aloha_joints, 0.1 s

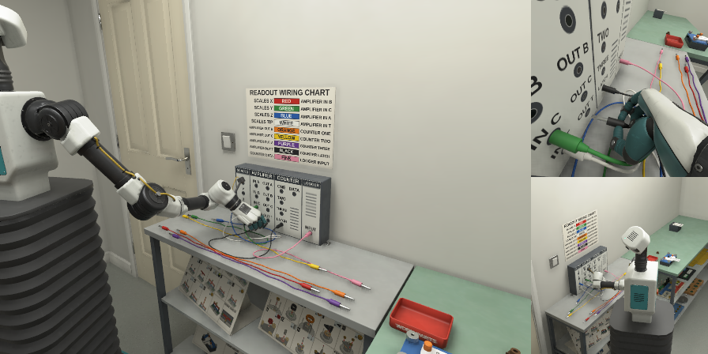R joints 9 35 64 -11 -65 125, 409 -649 35, 43 -19 -88, -41 -91 0, 3, tips 18 34 106, 19 58 108, 7 45 63, -10 43 56, -22 42 51. Torso joints 421. Base. Camera -756 -965 595, 93 23 -28, 23 -97 -2
[0.157, 0.613, 1.114, -0.186, -1.134, 2.175, 0.03, 0.018, 0.034, 0.106, 0.019, 0.058, 0.108, 0.007, 0.045, 0.063, -0.010, 0.043, 0.056, -0.022, 0.042, 0.051, 0.421, 0.000, 0.000, 0.000]

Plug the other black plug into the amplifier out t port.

[0.205, 0.592, 1.057, -0.223, -1.137, 2.218, 0.01, 0.019, 0.039, 0.104, 0.019, 0.054, 0.106, 0.007, 0.044, 0.063, -0.010, 0.043, 0.057, -0.021, 0.041, 0.052, 0.421, 0.000, 0.000, 0.000]
